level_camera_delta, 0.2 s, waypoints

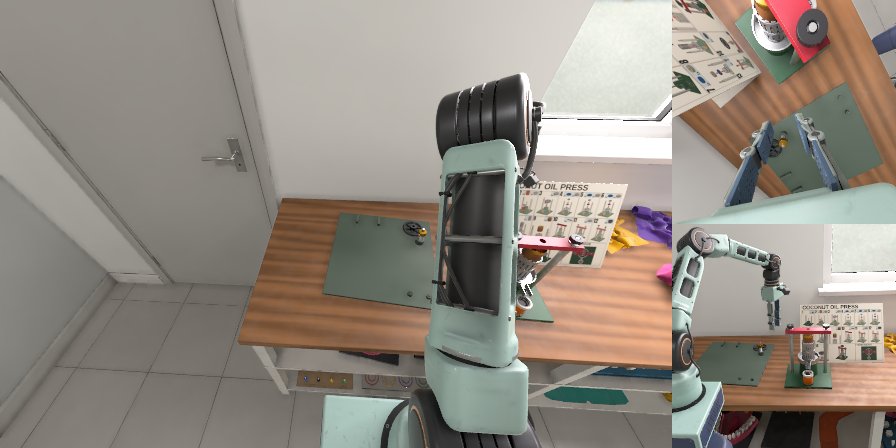R 398 522 547, 0 100 -1, -44 -1 -90, 41. Base. Camera 737, 0 71 70, 100 0 0

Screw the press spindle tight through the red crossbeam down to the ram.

R478518521501465501500 B500500500
